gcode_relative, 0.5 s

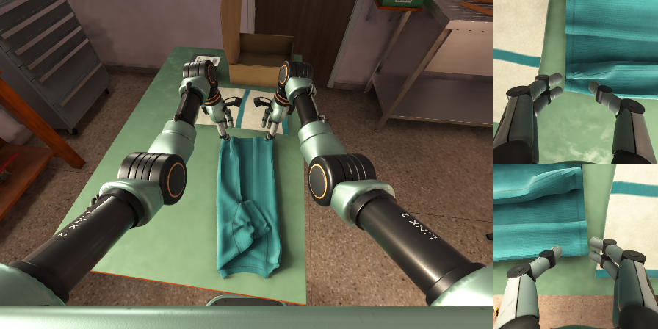R 679 -73 75, 7 24 -97, 100 -3 7, 41, tips 0 -29 146, 12 29 147, -12 28 147. L 678 68 76, 7 -24 -97, -100 -2 -6, 39, tips 0 29 145, 12 -28 146, -12 -28 147. Base. Head 0 54. Camera 128 0 644, 58 0 -81, 0 -100 0

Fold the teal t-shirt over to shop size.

T1 G91 G1 X-0.4 Y0.0 Z-20.9 A0.0 B0.0 C0.0 S40.3
T2 G91 G1 X-0.7 Y0.0 Z-19.7 A0.0 B0.0 C0.0 S39.7
